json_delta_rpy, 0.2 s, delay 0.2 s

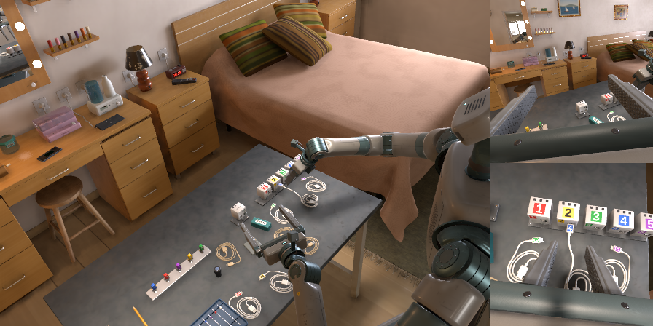R 666 -390 130, 47 -20 -86, -40 -92 0, 50. L 621 79 359, 71 -70 -7, -70 -72 6, 128. Camera 258 897 1292, 35 -71 -62, -93 -36 -11

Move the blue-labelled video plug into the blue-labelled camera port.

{"right": {"position": {"x": 0.0, "y": 0.1, "z": 0.0}}, "left": {"position": {"x": 0.0, "y": 0.1, "z": 0.0}}}
